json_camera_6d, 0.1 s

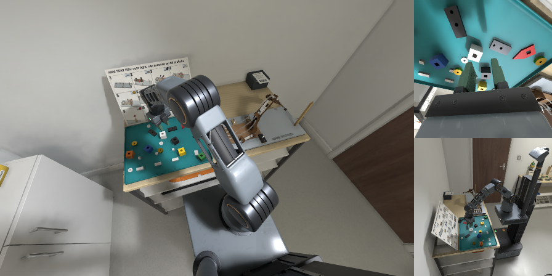R -226 -68 767, 1 57 82, 62 -65 44, 32. Base. Camera 682, 0 -57 -82
{"arm": {"position": [-0.226, -0.068, 0.767], "rotation": [-0.788, -0.505, 0.352, 0.616, -0.651, 0.444], "gripper": 0.032}, "base": [0.000, 0.000, 0.000]}

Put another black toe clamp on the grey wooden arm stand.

{"arm": {"position": [-0.283, -0.070, 0.790], "rotation": [-0.788, -0.509, 0.346, 0.615, -0.650, 0.446], "gripper": 0.032}, "base": [0.000, 0.000, 0.000]}
